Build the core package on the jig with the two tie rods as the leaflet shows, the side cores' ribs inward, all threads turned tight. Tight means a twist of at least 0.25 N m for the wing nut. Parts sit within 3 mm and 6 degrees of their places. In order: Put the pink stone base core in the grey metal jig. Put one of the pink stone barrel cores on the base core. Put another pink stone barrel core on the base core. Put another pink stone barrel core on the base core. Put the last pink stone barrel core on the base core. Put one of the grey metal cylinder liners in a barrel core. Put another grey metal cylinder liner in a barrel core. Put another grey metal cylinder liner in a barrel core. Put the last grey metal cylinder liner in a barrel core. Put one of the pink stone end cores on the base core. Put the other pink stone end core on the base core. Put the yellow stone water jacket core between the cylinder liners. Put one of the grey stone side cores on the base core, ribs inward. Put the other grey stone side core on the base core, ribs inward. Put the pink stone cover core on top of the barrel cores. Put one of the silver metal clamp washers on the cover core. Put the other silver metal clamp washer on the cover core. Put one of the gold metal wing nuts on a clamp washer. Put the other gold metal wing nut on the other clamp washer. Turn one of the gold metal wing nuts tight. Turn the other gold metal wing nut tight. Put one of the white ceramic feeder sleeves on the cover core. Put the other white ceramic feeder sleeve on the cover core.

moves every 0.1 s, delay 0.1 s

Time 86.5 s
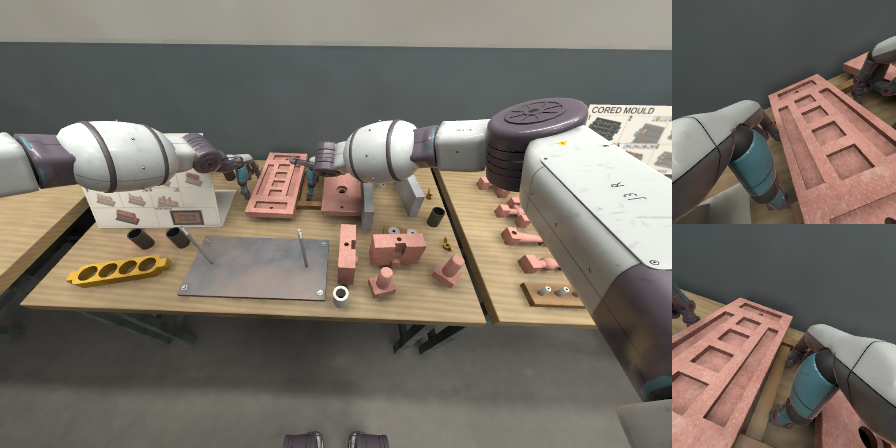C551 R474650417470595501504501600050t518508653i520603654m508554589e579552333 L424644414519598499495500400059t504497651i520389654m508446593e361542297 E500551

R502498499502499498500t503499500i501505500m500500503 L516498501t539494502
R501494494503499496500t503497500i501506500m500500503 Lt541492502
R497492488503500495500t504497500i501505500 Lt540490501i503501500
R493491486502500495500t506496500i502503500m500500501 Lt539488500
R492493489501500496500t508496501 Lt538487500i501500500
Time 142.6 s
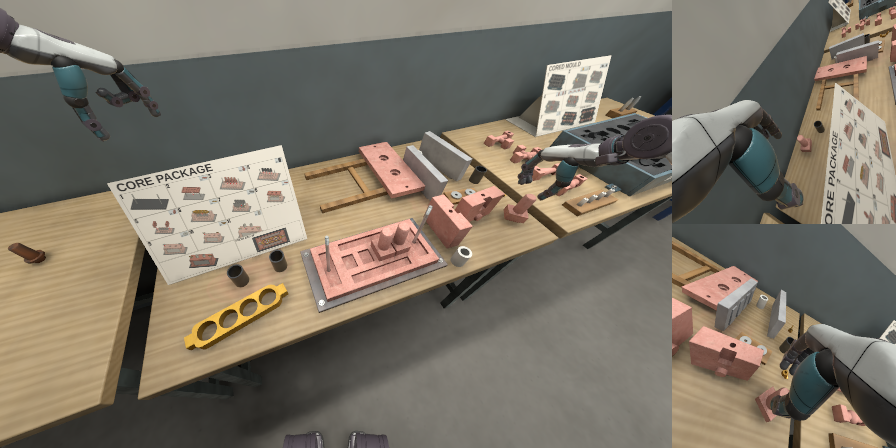C551 R653616380500600499480501598050t522522653i530593655m506593654e670543245 L386561373500600500450500413066t522501653i521384655m508445593e333524246 E500551

R506511502
R499507500
hold
hold
hold
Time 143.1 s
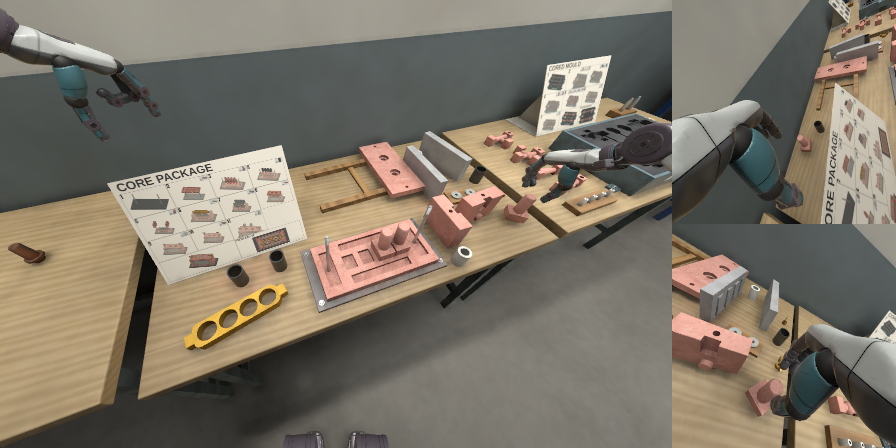C551 R658620382500600499483501599050t522522653i530593655m506593654e670544247 L386561373500600500450500413066t522501653i521384655m508445593e333524246 E500551

R499503500501501500500
R498507500
R498514499
R499518500
R500520500
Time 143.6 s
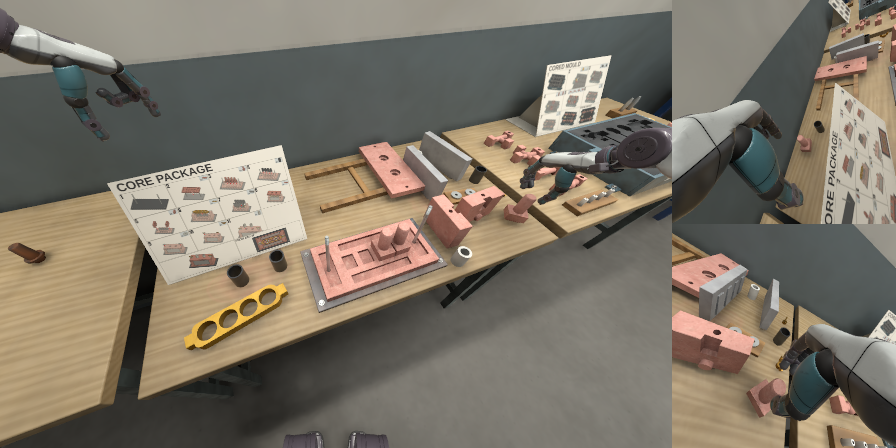C551 R658623382500600500484500599050t522522653i530593655m506593654e670544246 L386561373500600500450500413066t522501653i521384655m508445593e333524246 E500551

R500517500t500503500i500498500m500499500
R500513500t500506500i500495500m500496500
R500508500i500495500
R500504500t500505500i500494500m500496501
Rt500504500i500494500m500496501
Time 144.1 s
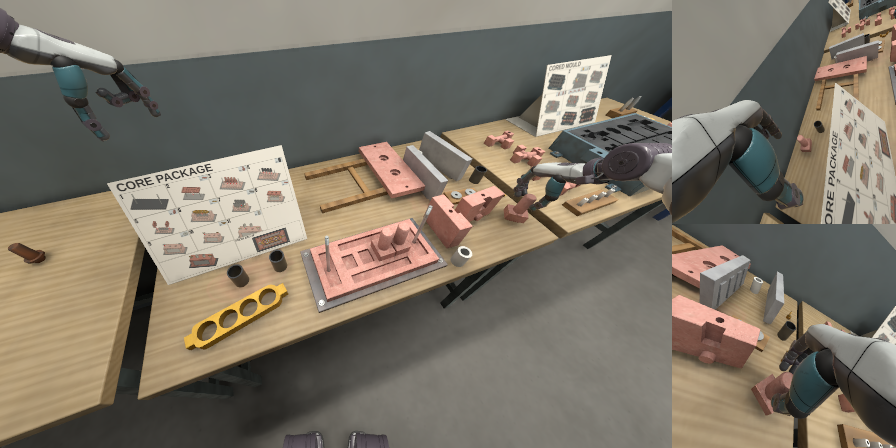C551 R657631382500600500484500599042t522527653i530589655m506590654e669546248 L386561373500600500450500413066t522501653i521384655m508445593e333524246 E500551

Rt500504500i500494500m500495500
Rt500504500i500494500m500494500
Rt500499500i500494500m500494500
Ri500494500m500495500
Ri500499500m500494500
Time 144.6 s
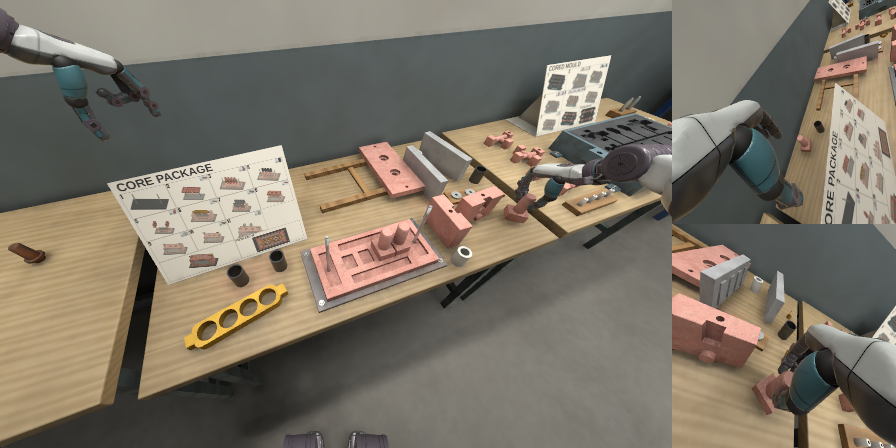C551 R657632382500600500484500599030t522531653i530580655m506583655e669546248 L386561373500600500450500413066t522501653i521384655m508445593e333524246 E500551

Rm500494500
Rm500494500
Rt500506499i500495499m500499499
Rt500514498i500490498m500498498
Rt501520495i500487496m500495497
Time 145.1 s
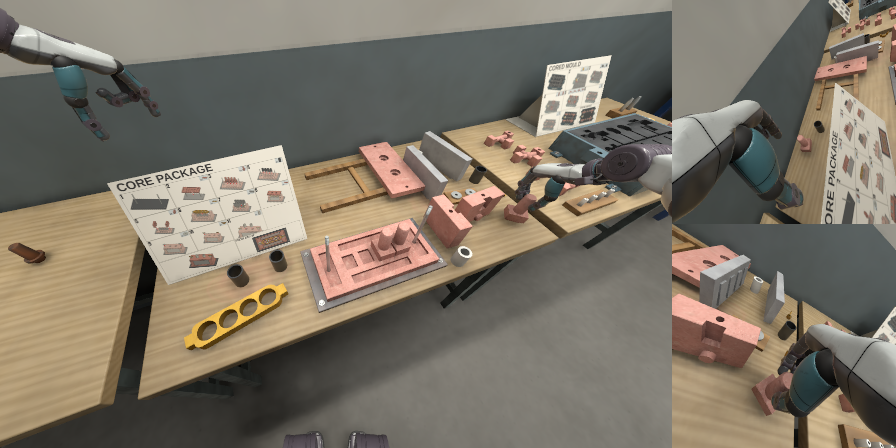C551 R657632382500600500484500599028t522529653i530579655m506577655e669546248 L386561373500600500450500413066t522501653i521384655m508445593e333524246 E500551

Rt501516496i500489496
Rt501517496i499487496m500493498
hold
hold
hold
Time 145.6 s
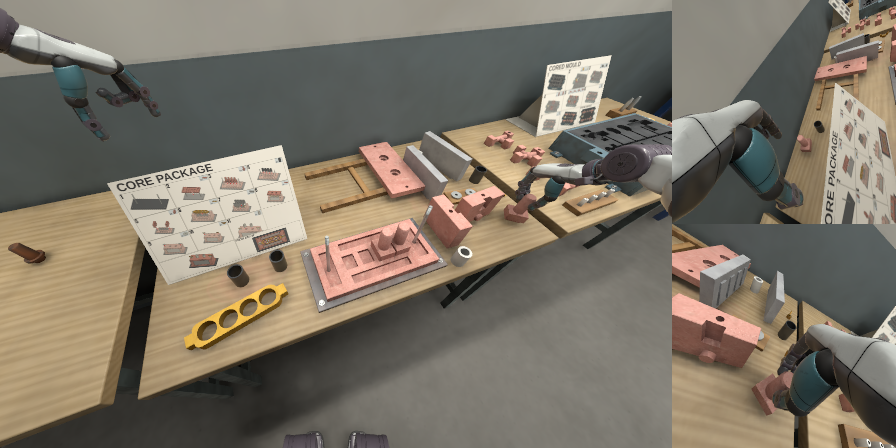C551 R657632382500600500484500599025t521531653i530577655m506576655e669546248 L386561373500600500450500413066t522501653i521384655m508445593e333524246 E500551

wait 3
Li501499500m500500501
Lt500503500i503496500m499499514
Lt500508500i505491500m498486539
Lt500511499i507489499m498451555
Lt500509499i506492499m498435545
Lt500505499m499448520
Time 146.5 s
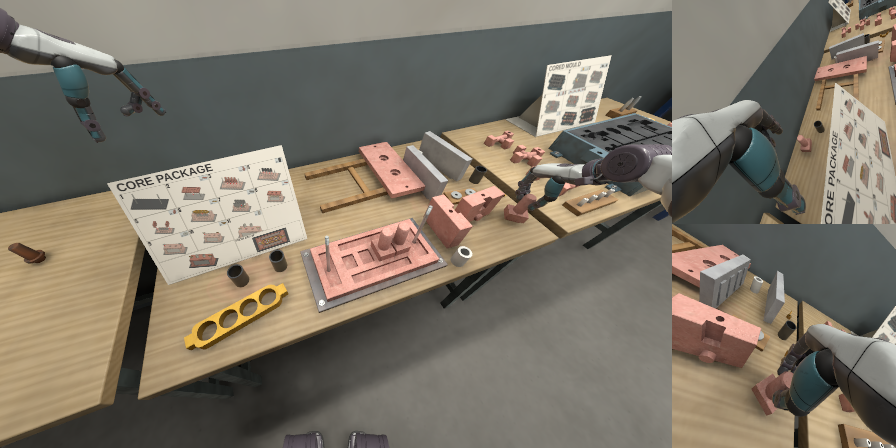C551 R657632382500600500484500599025t521531653i530577655m506576655e669546248 L386561373500600500450500413095t521510653i528373654m506416645e333524246 E500551

Lm500473502
Lm500485499
hold
R500499500 Lt500499500i500504501m500503500
R500492500 L503506505t500496501i500507501m500510500
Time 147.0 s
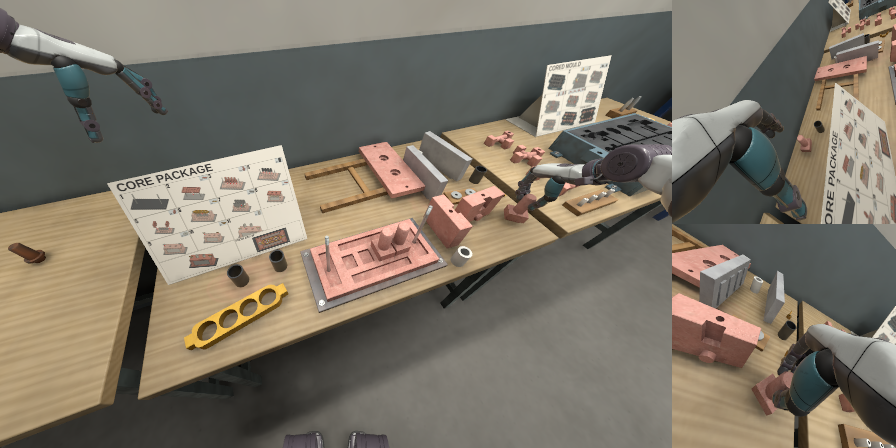C551 R657632382500600500484500599025t521531653i530577655m506576655e669546248 L386561373500600500450500413119t521513652i530371654m506371654e333524246 E500551

R500482500 L506514511500501500500t500493501i500509501m500512500
R494465498500501501500t501519496i500486496 L512526520500503500500t500491501i500510500m500511500
R485449496500503501500t501522494i500485495m501493497 L516537528500504500500t500490500i500510500m500510500
R479439494500504500500t502524494i500484495 L518543533500504500500t500490500i500510500m500511500e512500533
R476438492500504500500m500492497 L519545534501504500500t500489500i500510500m500511500e514500535
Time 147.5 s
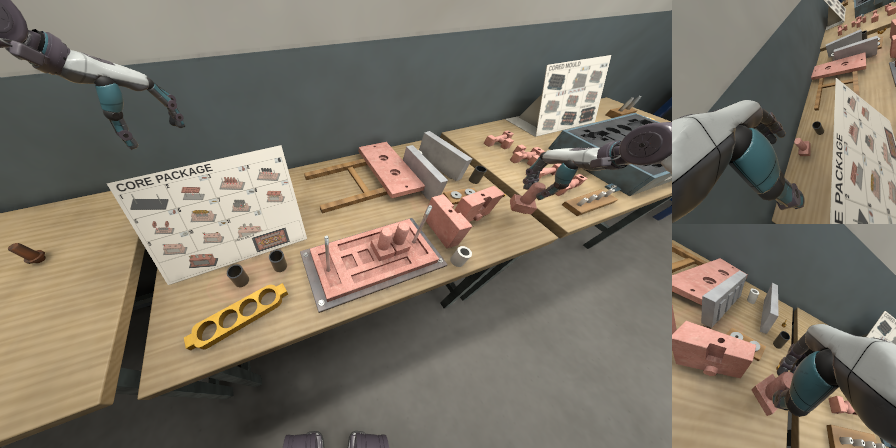C551 R654615381500600500487500599025t521531653i530577655m506576655e670544244 L391573383500600499447499416093t522501653i530387655m506389654e335524254 E500551

R464449488499505500500 L520544534501505500500t500489500i500510500m500511500e516502537
R451464484499508500500 L520544534501505501500t500489500i500511500m500511500
R441476481499509500500e501493497 L520544534501504501500t500489500i500511500m500505500
R438480481500510500500e500494501 L519545534501504500500t500489500i500505500m500505500
R438480481500510500500e499496506 L519544534502504500500t500491500i500504500m500503500
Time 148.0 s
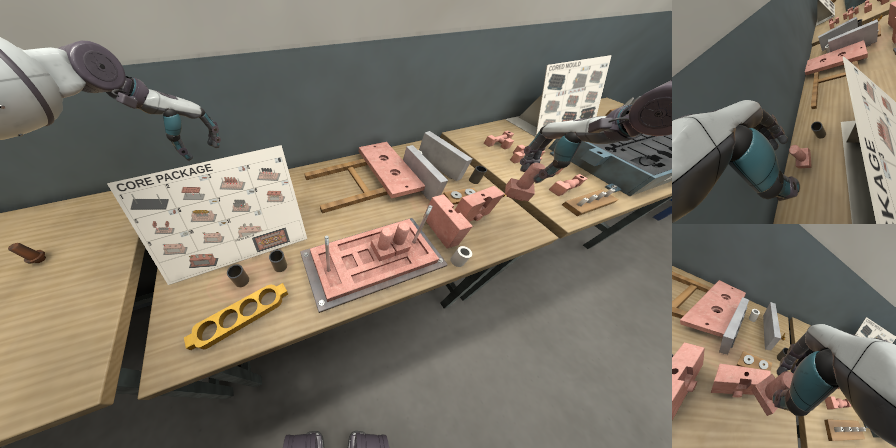C551 R631594373500600500500500600024t521532653i531577655m505576655e671539239 L402596401500600499440499420060t522484653i530403655m506404654e344526275 E500551

R439482480499510501500e497498513 L519544533502504500500t500497500i500503500
R439481480499510501500e496496519 L517538529501504500500t500502500i500501500m501500500
R439482480499509500500 L513533523501503501500t500498500i500504500m500502500
R438481480499509500500 L507525513t499500500i500501500m500501500
R438480480499510500500 L502515505t500499500i500501500
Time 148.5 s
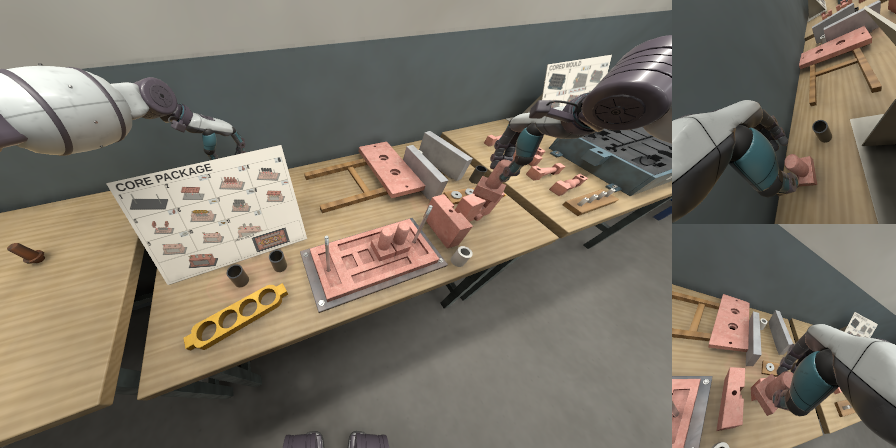C551 R599585362500600501519499598024t521532653i531577655m505576655e670537246 L411617415500600499434499425051t522479653i530407655m506407654e356535293 E500551

R438481479499510500500i498483494m501493497 L499507500t500499500i500499500m500499500
R437483479499510500500e480492551
R436489480499510500500e474490557
R436495480499510499500e468491562
R437504480498509499500e461494564
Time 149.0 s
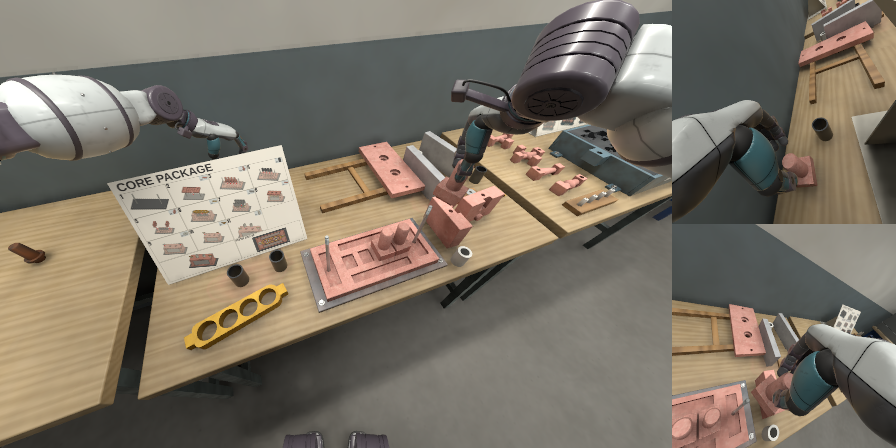C551 R566577351499600501537499593024t521532653i530575655m505577655e661534270 L411620416499600500434500425051t521478653i530407655m506407654e358538294 E500551

R437511480498509499500e455497565
R438518480498509500500e451486561
R439523481499509500500e443470558
R441525481499509499500e437455554
R443527481499510499500e432463551
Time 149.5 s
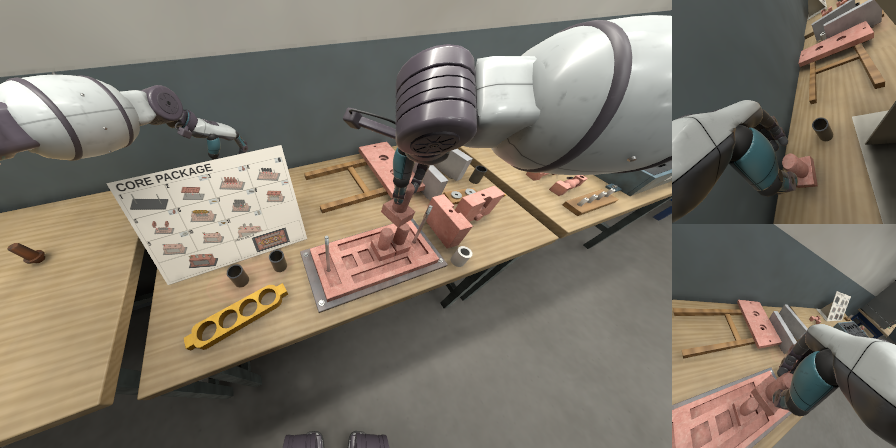C551 R534586340500600500552500585024t521532653i530575655m505577655e637527301 L411620416499600500434500425051t521478653i530407655m506406654e357538294 E500551

R450535484499509500500e431475543 L499500500
R458545487499507500500e436481536
R470545490500505500500e448497527
R479540492500503500500e464516520 Le500497499
R488528495e481518512
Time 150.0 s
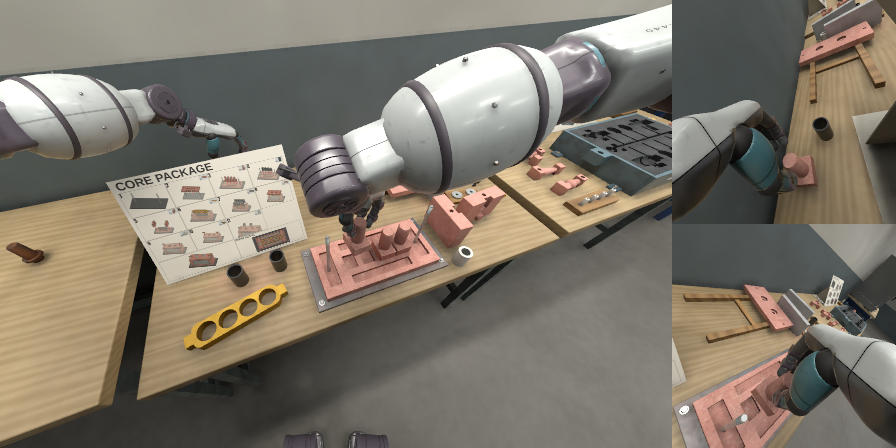C551 R512606333501600500563500577024t521532653i530575655m505577655e604514322 L411619415500600500434500425051t521478653i530407655m506406654e358537294 E500551

R495515499e493510505
R500508499e499507501
R500501501e501500499
hold
R500501499
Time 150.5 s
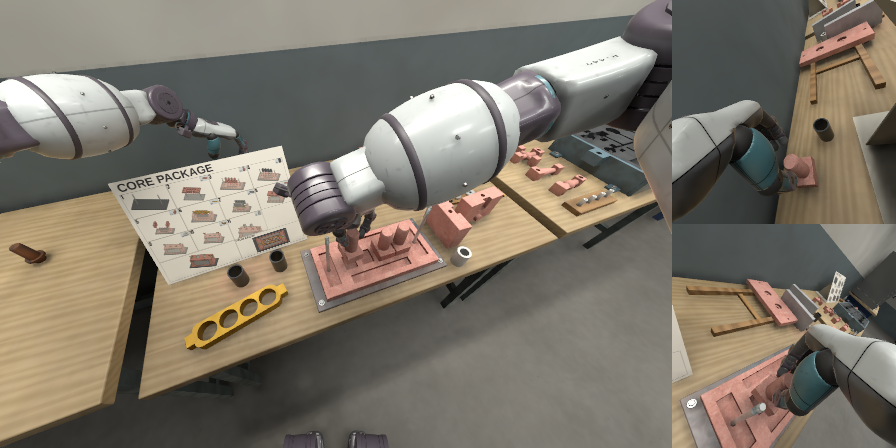C551 R510614333500600500564500577024t521532653i530575655m505577655e598522326 L411620416500600500434500424051t521478653i530407655m506406654e358537295 E500551

R500501499500501500500
hold
hold
hold
R501500500499501500500
R501502501499505501500
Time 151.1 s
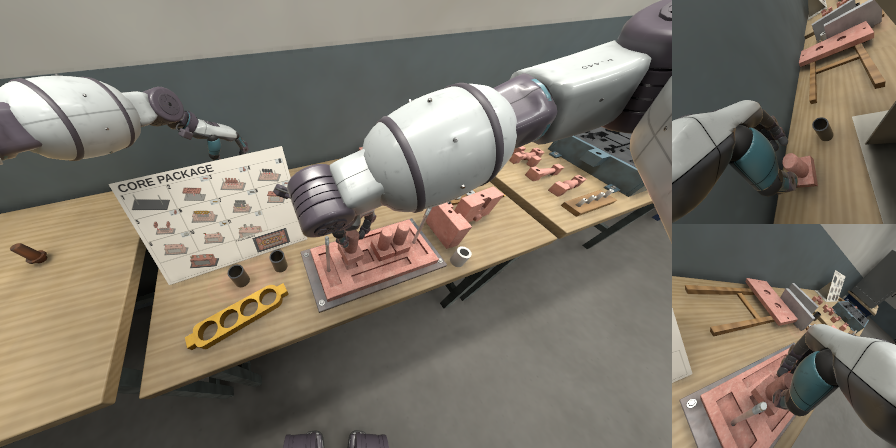C551 R510615333500600499564500577024t521532653i530575655m505577655e598522326 L411621416499600500434500425051t521478653i530407655m506406654e358537295 E500551

R501504501499508501500
R501505501499507501500
R500504501499505500500
R500505500
R500505500
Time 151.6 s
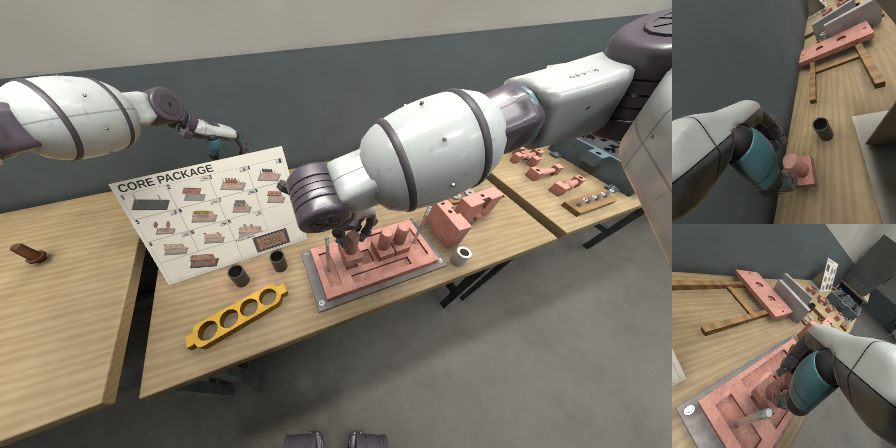C551 R510617333499600497572502569024t521532653i530575655m505577655e597525327 L411621416499600500434500425051t521478653i530407655m506406654e358537295 E500551

R500505500
R500504500
R500505500
R500505500
R500505500e499501501
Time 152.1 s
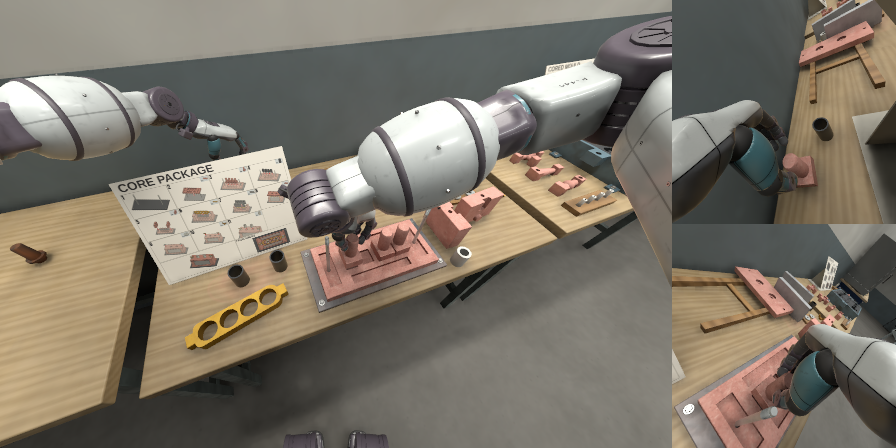C551 R510620333499600497572502569024t521532653i530575655m505577655e597528327 L411621416499600500434500425051t521478653i530407655m506406654e358537295 E500551

R500505500e499501501
R500505500e499502501
R500504500e499501501
R500505499
R500505500
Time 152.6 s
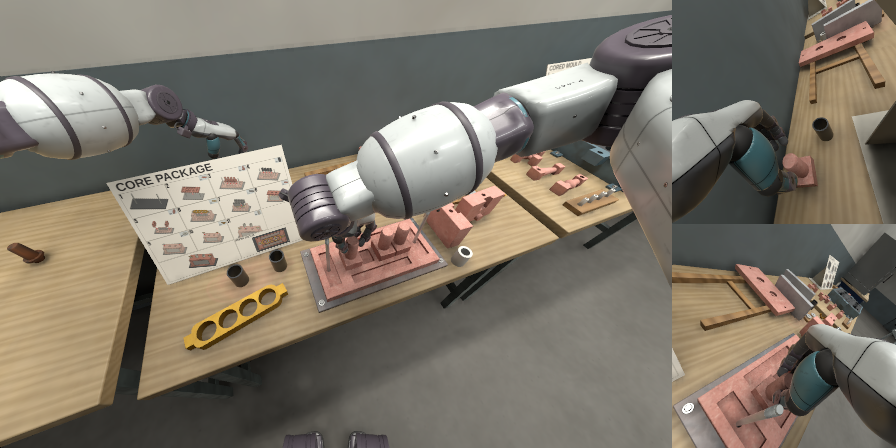C551 R510622332499600497572502569024t521532653i530575655m505577655e596527327 L411619416499600500434500425051t521478653i530407655m506406654e358537294 E500551

R500505500
R500504500
R500502500
hold
Ri500486495m501492496
hold
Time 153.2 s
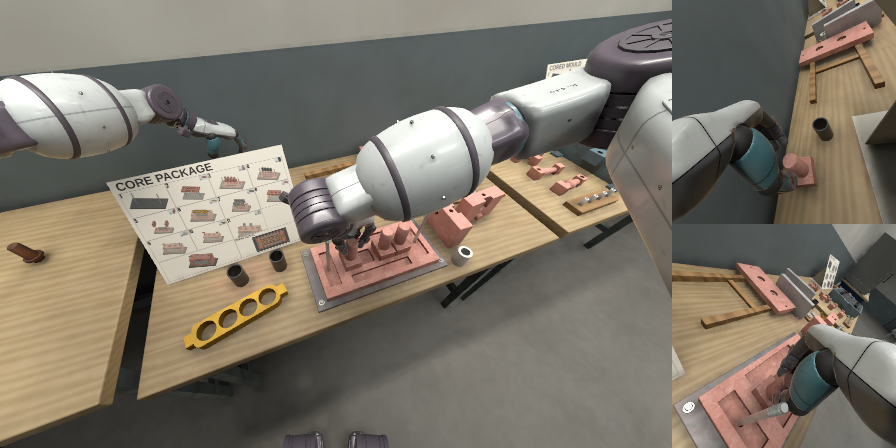C551 R510624333499600498572502569024t521532653i530575655m505577655e596529328 L411619416499600500434500425051t521478653i530407655m506406654e358537294 E500551

R501502500t501514496i499491497m501495498 L501501501500501500500
R501501500t500502500i499499500m500499500 L502503503500503499500
Rt500499500i499501500m500500501 L502508504500504499500
Ri500501500m500501500 L502514504500504500500
Ri500501500m500501500 L502518503
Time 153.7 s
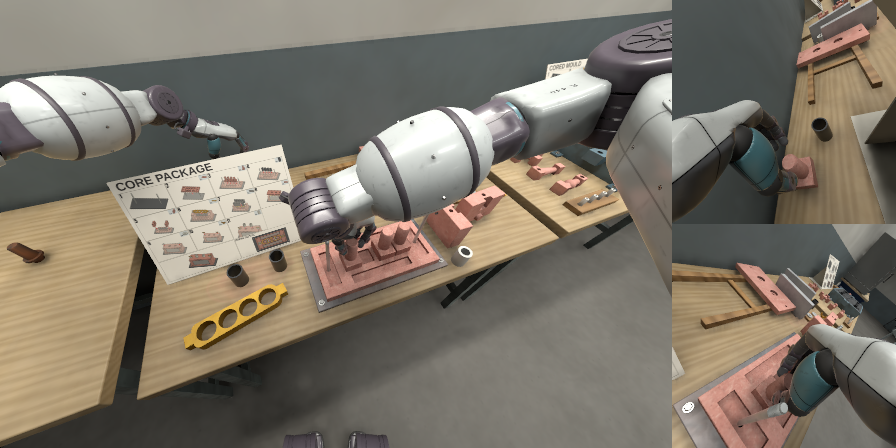C551 R510624333499600498572502569027t521529654i530576655m506577655e596529328 L411621417500600500432500427051t521478653i530407655m506406654e359539295 E500551

Rt500500499i500501500m500502500 L501520501500501500500e505508505
R500499500t500497500i500505500m500505500 L500518501t500497500i500504500m500503500
R500497500t500494500i500512500m500510500 L500513500t500495500i500506500m500505500
R500494499t500491500i500514500m500512500 L500509499t500495500i500506500m500505500
R500486500t500495500i500509500 L500502500t500495500i500506500m500505500
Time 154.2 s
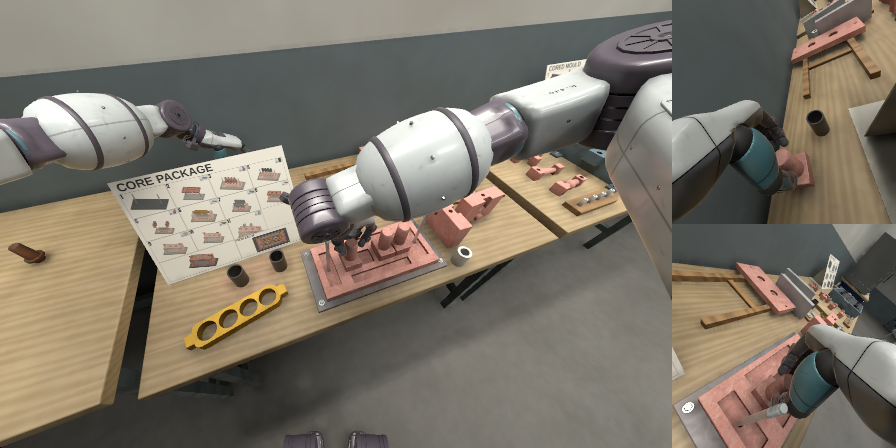C551 R510624333499600497572502569036t521526653i530582655m506583655e596529328 L412631417500600500430500429045t522475653i530410655m506409654e361544298 E500551

R500476500t500499500 Lt500496500i500506500m500505500
R500463500t500503500e503469495 Lt500496500i500506500m500505500
R505456502500499500500t500504500e505449490 Lt500495500i500506500m500505500
R516458506500494500500e521452481 Lt500501500i500506500m500505500
R530466511499489500500t500501500e544469472 Li500502500m500505500
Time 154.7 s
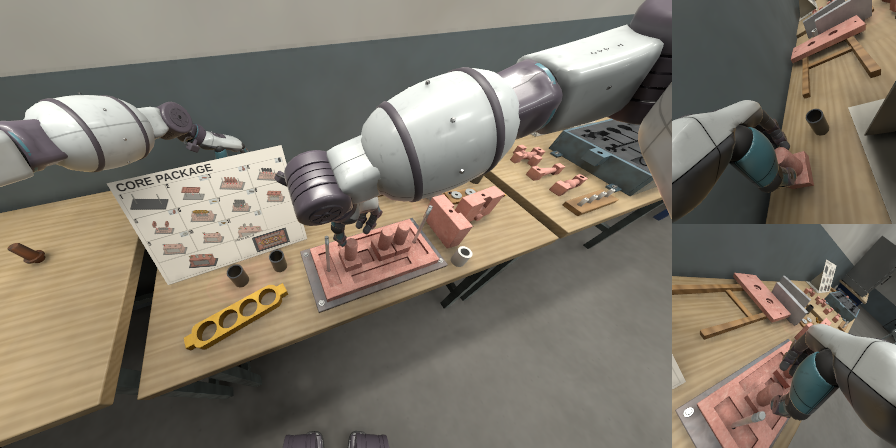C551 R511609333499600498572502570048t522523653i530591655m506592655e598516325 L412631417500600500430500428031t522470654i529419655m506417654e361544297 E500551

R545473516499485500500e564481461 Lm500505500
R553477520500482500500e571490452 Lm500505500
R554479520500481500500e573496445 Lm500505500
R552477520501481501500e569500439 Lt500495499i500504499m500500499
R552478518501481501500e563507436 Lt501488498i500508498m500501499
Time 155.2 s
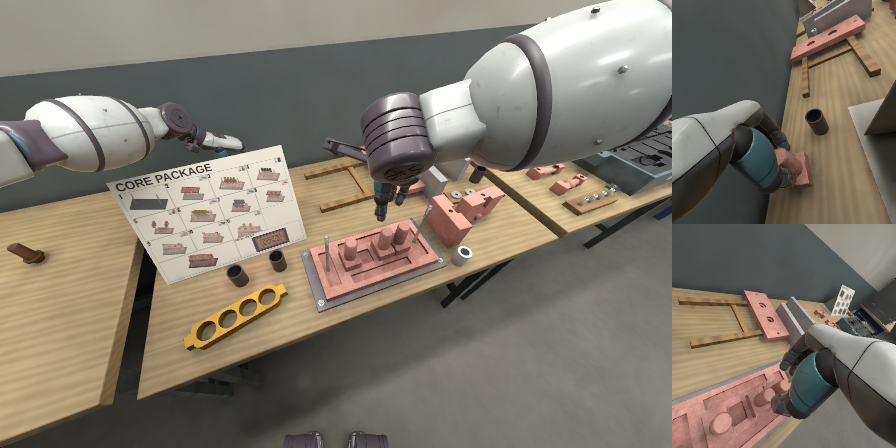C551 R533595341500600497550502587046t522525653i530591655m506592655e628506304 L412631417500600500430500428030t521472654i530421655m506424655e360544297 E500551

R553478519501481500500e558513435 Lt501486497i500508497m500502498
R553478520501481500500e551523437 Lt501486497i500510497m500504498
R553479520500482501500e544525439 Lt501484496i500511496m500505498
R554479520500482501500e536523442 Li500511497
R553478520501481501500e527519448 Lt501485497
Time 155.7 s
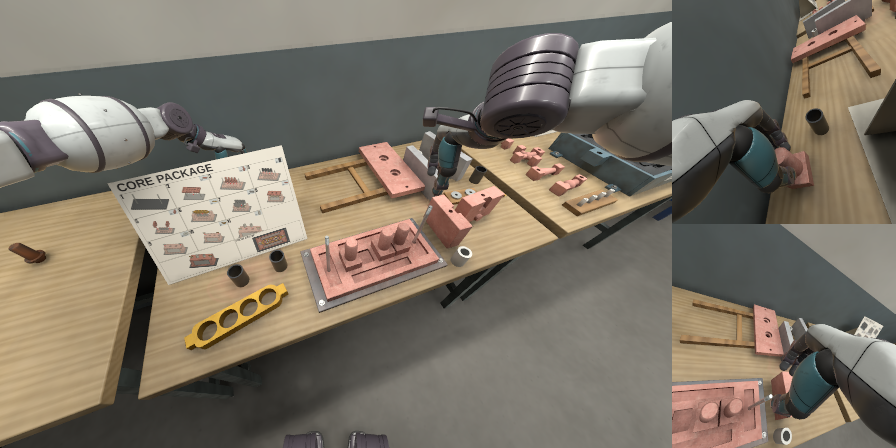C551 R561583352500600498517502599046t522525653i530591655m506592655e657514271 L412631418500600500430500428025t521469653i530422655m506424654e361544298 E500551

R553479519501481501500e521516454
R553478520501481501500e516516462
R553478520501481500500e511513471
R553479520500481500500
R552478520500481500500
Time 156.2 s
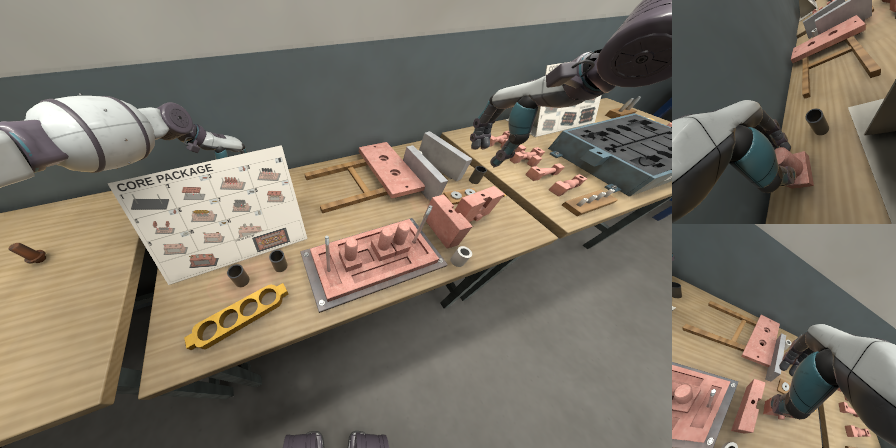C551 R589571363500600499482501598046t522525653i530591655m506592655e668522249 L412631418500600500430500428025t521469653i530423655m506424654e361544298 E500551

R549480519500482501500
R543483516501485500500
R535486513501488500500
R523490509500492500500e499496502
R513495505500495500500e499496502
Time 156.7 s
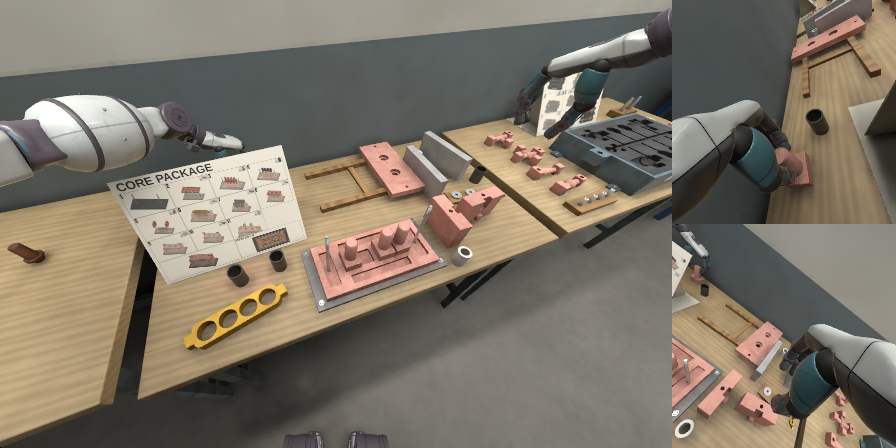C551 R613561372499600500454500589046t522525653i530591655m506592655e669524246 L412631417500600500430500428025t521469653i530423655m506424654e361544297 E500551

R505498502
hold
hold
hold
hold
hold
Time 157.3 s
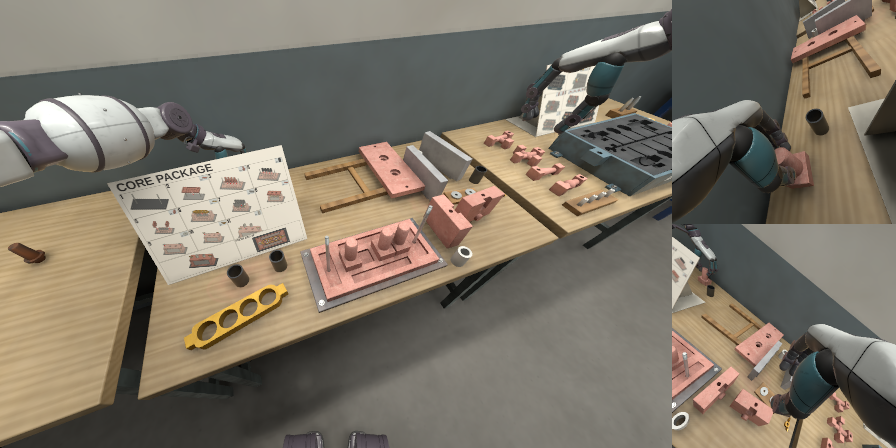C551 R616560373499600500450500586046t522525653i530591655m506592655e669523247 L412631418500600500430500428025t521469653i530423655m506424654e361544297 E500551

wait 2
L500491500
L502480499
L509463495500497500500t502483496i499512496e493477493
L517450488500494500500t502481495i499514495e490465489
L522442484500492500500t503479495i499515495m501505498e489462486
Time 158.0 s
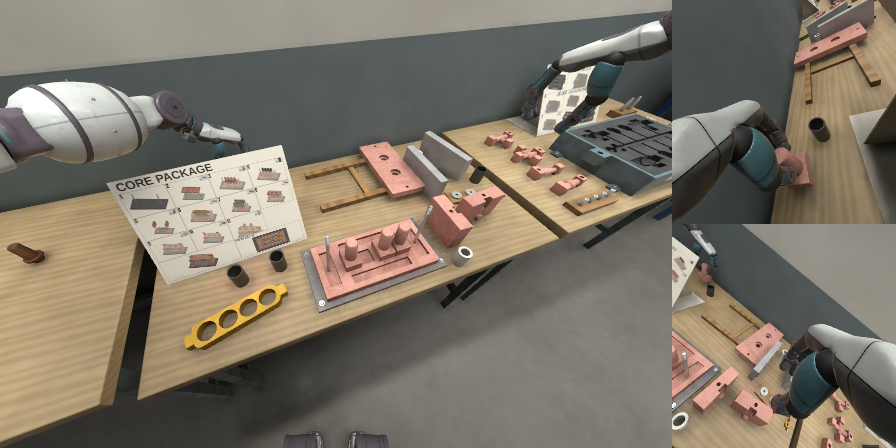C551 R616560373499600500450500586046t522525653i530591655m506592655e669523247 L414621416500600500432500426025t521469653i530423655m506424654e360540296 E500551

L525442482500491500500t503478494i499516495e491462486
L526444482499491500500e494465488
L526443482499492500500e495467489
L526443483499492500500e499468491
R500500500 L525443482500491500500e500468491
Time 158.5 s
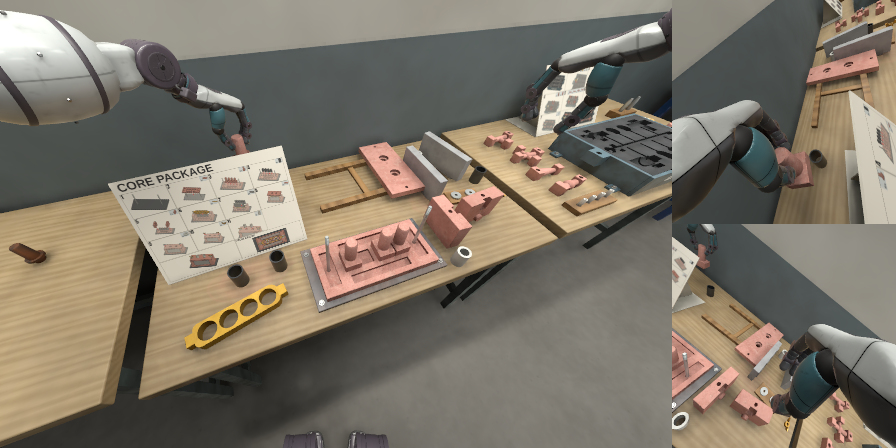C551 R616561374499600500450500586046t522525653i530591655m506592655e669523247 L427591407500600500445500417025t522468653i530422655m506424654e355521289 E500551

L525444482500491499500e501470491
L526443481500491499500e504471494
L530450479499490500500e507470496
L535459476499488500500
L543477471499485500500
